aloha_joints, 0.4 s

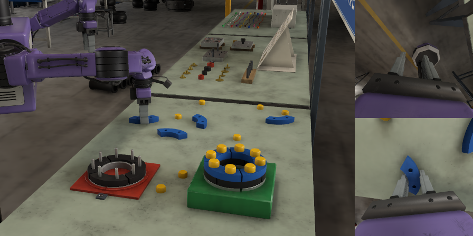R joints 94 25 75 95 66 91 50, 489 -47 15, 0 0 -100, -14 -99 0, 32. L joints 146 101 57 124 33 151 -20, 350 421 182, 0 0 -100, 26 -97 0, 44. Torso joints 721. Base. Camera 198 -1514 595, 25 90 -36, 96 -27 0
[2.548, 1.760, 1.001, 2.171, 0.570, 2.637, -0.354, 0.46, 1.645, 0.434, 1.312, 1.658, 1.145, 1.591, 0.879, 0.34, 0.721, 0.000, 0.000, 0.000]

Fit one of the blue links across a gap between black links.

[2.548, 1.760, 1.001, 2.171, 0.570, 2.637, -0.354, 0.46, 1.662, 0.440, 1.317, 1.666, 1.153, 1.605, 0.873, 0.00, 0.721, 0.000, 0.000, 0.000]
